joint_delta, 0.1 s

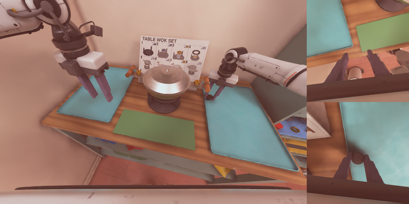R joints 84 42 -92 61 -91 82 -133, 580 -350 28, 0 0 -100, -46 -89 0, 36. L joints 109 47 -93 109 -74 96 -134, 418 199 207, 0 0 -100, -29 -96 0, 58. Torso joints 380. Base. Head 0 50. Camera 147 0 494, 64 0 -77, 0 -100 0

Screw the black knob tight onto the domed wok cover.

R512504503507502514503464 L500500500500500500500500 B500500500
